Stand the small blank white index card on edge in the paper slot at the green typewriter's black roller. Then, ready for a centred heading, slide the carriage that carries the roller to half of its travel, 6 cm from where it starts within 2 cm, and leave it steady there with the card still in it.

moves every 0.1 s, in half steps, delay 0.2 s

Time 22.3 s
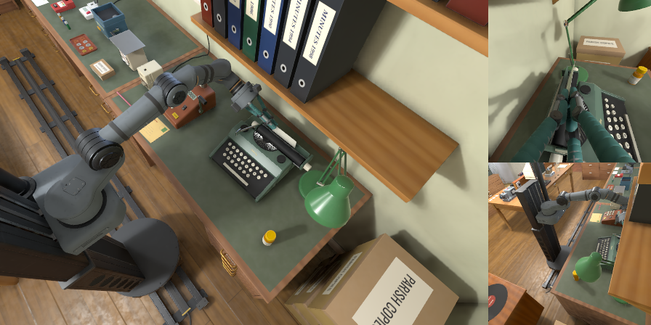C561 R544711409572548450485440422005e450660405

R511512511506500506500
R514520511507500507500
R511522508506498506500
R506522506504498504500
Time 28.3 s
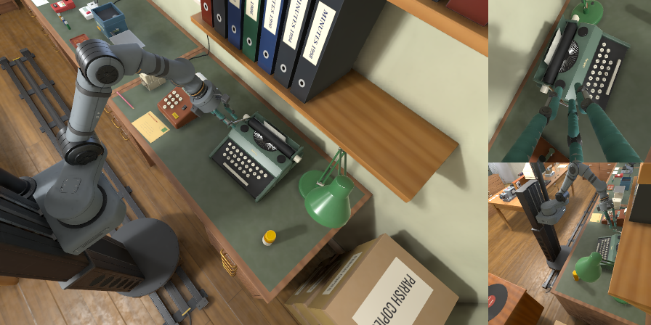C561 R500707411553585502526486405036e419613381

hold
hold
hold
hold
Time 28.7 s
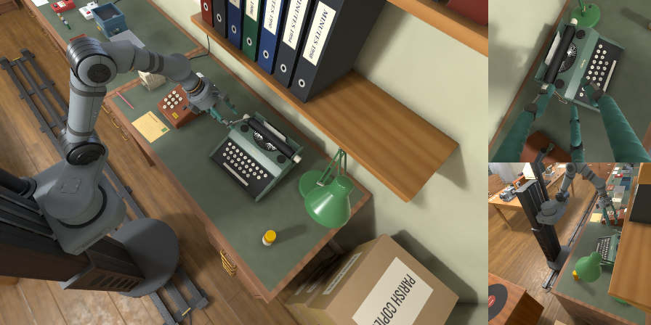C561 R498703410553585501526485405064e417611380

hold
hold
hold
hold
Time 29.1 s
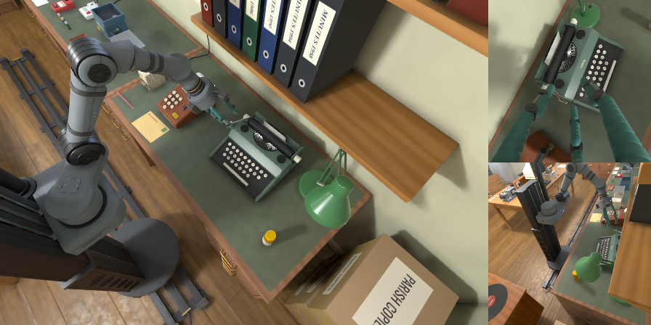C561 R498703410553585501526485405064e417611380

hold
hold
hold
hold
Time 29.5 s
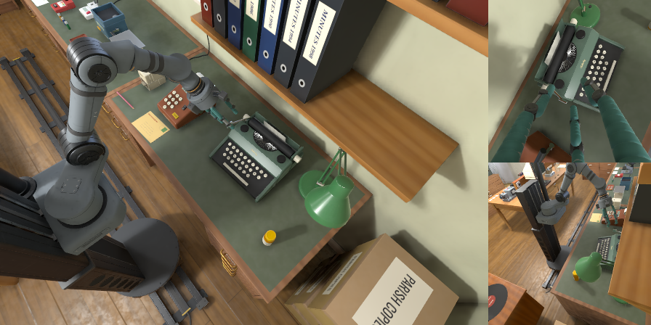C561 R498703410553585501526485405064e417611380

done
